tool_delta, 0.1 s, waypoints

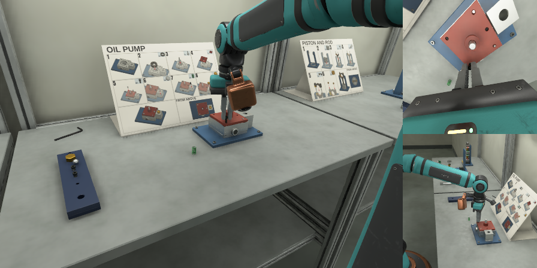R 89 288 709, 0 100 -1, 100 0 6, 8. Camera 375, 2 45 89, 100 -3 0

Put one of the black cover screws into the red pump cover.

R500500502500500501492
